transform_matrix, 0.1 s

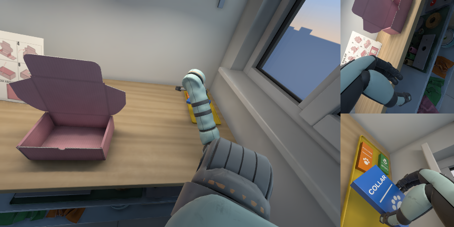R 241 -687 910, -26 -17 -95, 0 -98 18, 49, tips 12 7 105, 18 69 105, 3 70 106. L 559 329 957, 24 6 -97, -28 96 -1, 27, tips 12 -20 105, 18 -60 105, 4 -60 105. Base. Head -59 37. Camera 137 -75 1316, 29 -69 -66, -84 -51 17
right matrix: 0.967 0.000 -0.256 0.241 -0.045 -0.984 -0.171 -0.687 -0.252 0.176 -0.952 0.910; gripper: 0.049; thumb: 0.012 0.007 0.105; index: 0.018 0.069 0.105; middle: 0.003 0.070 0.106
left matrix: -0.932 -0.276 0.236 0.559 -0.270 0.961 0.058 0.329 -0.243 -0.010 -0.970 0.957; gripper: 0.027; thumb: 0.012 -0.020 0.105; index: 0.018 -0.060 0.105; middle: 0.004 -0.060 0.105
base: 0.000 0.000 0.000
head: -1.035 0.638

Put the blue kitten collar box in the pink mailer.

right matrix: 0.950 0.162 -0.268 0.247 0.108 -0.972 -0.207 -0.677 -0.294 0.168 -0.941 0.917; gripper: 0.034; thumb: 0.013 0.024 0.103; index: 0.017 0.058 0.104; middle: 0.003 0.064 0.105
left matrix: -0.932 -0.277 0.236 0.559 -0.270 0.961 0.059 0.329 -0.243 -0.009 -0.970 0.957; gripper: 0.028; thumb: 0.013 -0.020 0.105
